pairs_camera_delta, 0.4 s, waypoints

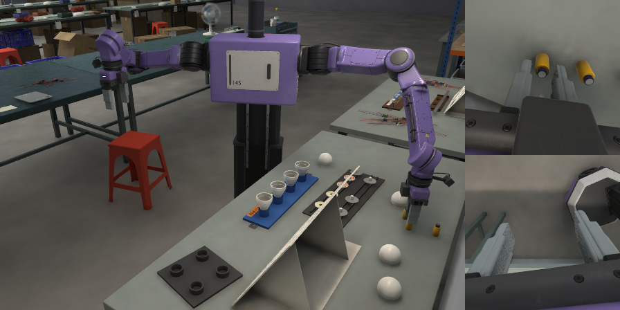R -419 -191 1427, 1 90 43, 41 -39 82, 75. L 569 196 1248, 1 90 44, 21 -43 88, 28. Base. Camera 770, -1 -90 -43

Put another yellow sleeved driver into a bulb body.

R: position x=+0 y=+0 z=+1 rotation rx=+0.1 ry=-0.1 rz=+0.1 | L: position x=+0 y=-4 z=-3 rotation rx=-0.2 ry=+0.6 rz=+0.4 grip=-20 | base forward=+0 left=+0 turn_left=+0.0
